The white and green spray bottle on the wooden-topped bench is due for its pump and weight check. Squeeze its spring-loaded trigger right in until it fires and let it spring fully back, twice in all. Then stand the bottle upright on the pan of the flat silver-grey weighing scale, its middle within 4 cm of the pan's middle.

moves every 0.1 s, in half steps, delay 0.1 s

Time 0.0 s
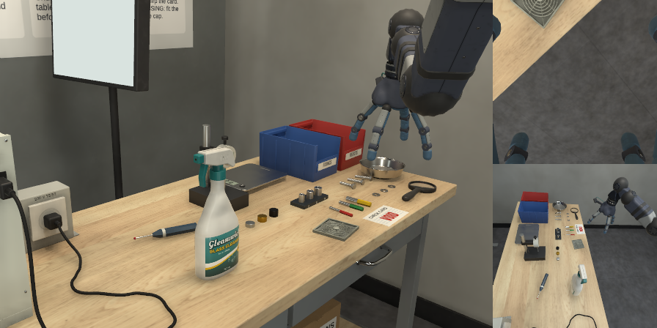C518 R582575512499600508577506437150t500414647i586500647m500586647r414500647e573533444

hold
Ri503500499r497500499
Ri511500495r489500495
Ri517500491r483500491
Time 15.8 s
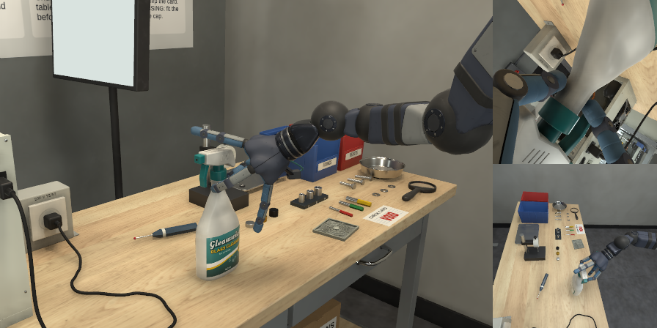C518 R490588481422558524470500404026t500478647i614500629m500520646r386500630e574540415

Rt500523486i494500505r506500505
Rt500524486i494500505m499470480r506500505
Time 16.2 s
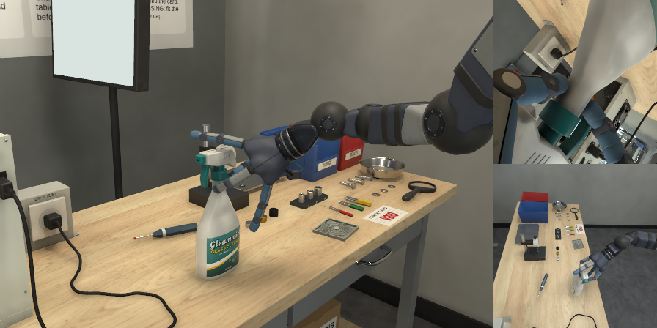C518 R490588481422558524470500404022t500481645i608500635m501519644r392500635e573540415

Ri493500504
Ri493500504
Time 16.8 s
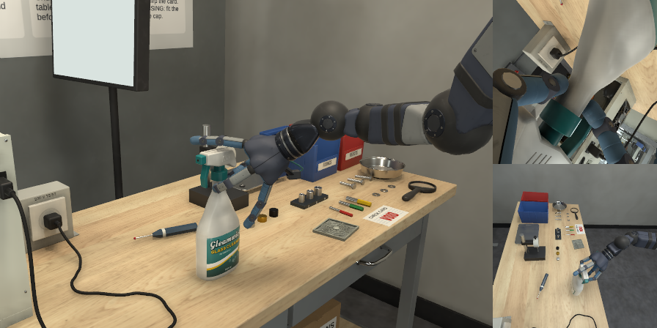C518 R490588480422558524471500404022t500481645i595500643m502519644r402500641e574540415

R513428521501506502500
R522428529501508502500i497500501m495469480
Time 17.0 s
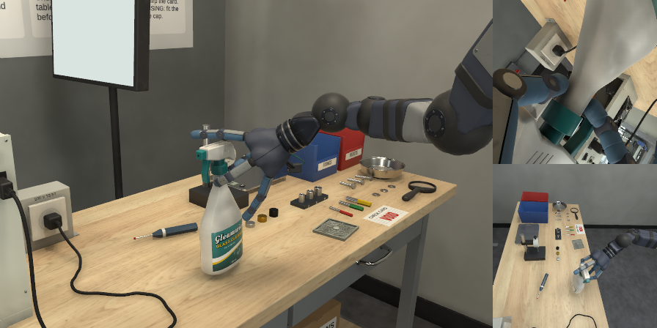C518 R491583481422558524470500405022t500481645i592500644m503519644r404500643e574540415

R529436539501510502500
R538452548501514502500
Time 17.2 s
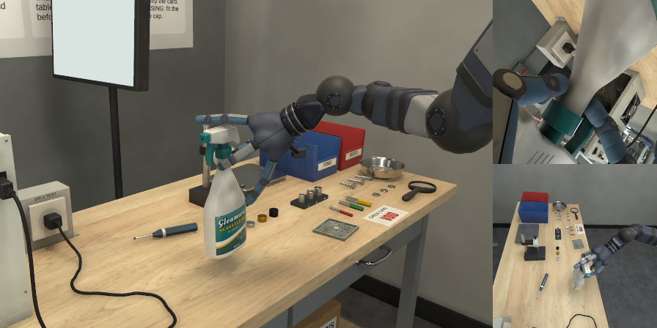C518 R493575484423557527467500406022t500481645i591500645m503519644r406500644e575539416

R544466556503518501500
R553482565503520501500
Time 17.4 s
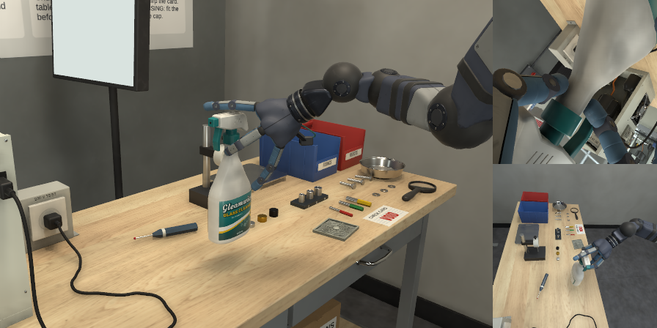C518 R497570489424557531462500407022t500481645i589500645m502519644r406500644e576538418

R559492576502522504500
R562496578502524504500
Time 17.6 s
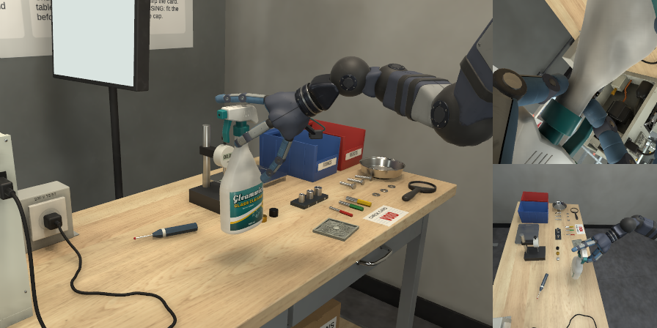C518 R503568496426557537456500410022t500481645i589500645m502519644r406500644e578538420

R561496577503524501500
R561498577503524501500m495470480
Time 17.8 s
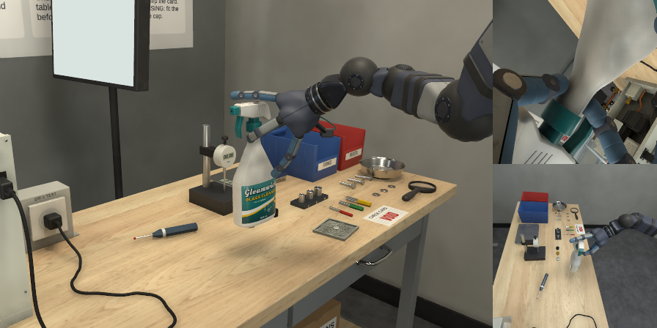C518 R509568504429555543448500415022t500481645i589500645m502519644r406500644e580537422

R561498577502524504500
R555496569501522502500
